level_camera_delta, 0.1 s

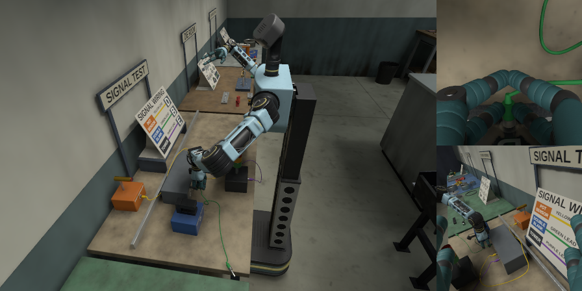R -46 431 1479, -52 16 -84, -81 21 55, 112, tips 19 -66 131, 19 66 131, -19 66 131, -19 -66 131. L -118 918 889, 3 100 -2, -21 -1 -98, 0, tips 19 4 130, 19 -6 130, -19 -12 131, -19 10 131. Base. Camera 973, -1 59 81, 100 3 0

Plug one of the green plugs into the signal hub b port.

R500500500500500500500 L500501500500500500500t500504498i500501496m500506496r500496496 B500500500
